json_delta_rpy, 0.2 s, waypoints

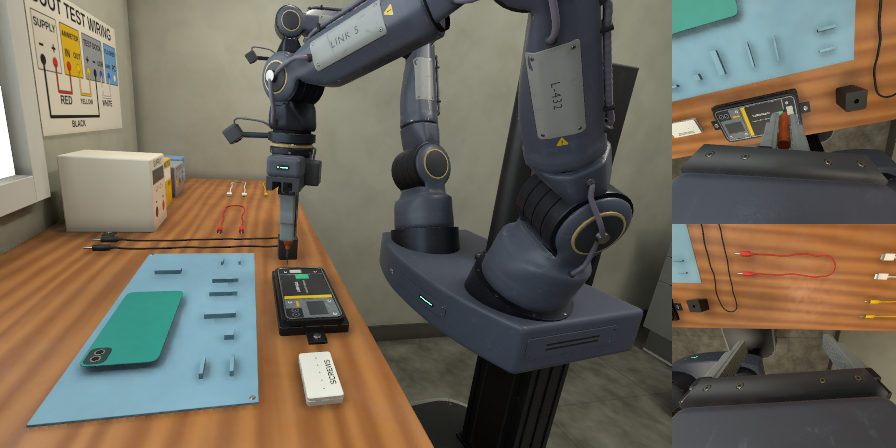R 362 -361 1069, 0 0 -100, 0 -100 0, 110. L 431 27 912, 0 0 -100, -40 -92 0, 14. Camera 550 571 1085, -33 -90 -27, -94 32 7

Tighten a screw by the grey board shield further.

{"right": {"rotation": {"roll": 0.0, "pitch": -0.1, "yaw": 0.0}}, "left": {"position": {"x": -2.8, "y": 7.7, "z": 3.4}, "rotation": {"roll": 0.1, "pitch": 0.0, "yaw": 23.0}, "grip": 0.00}}
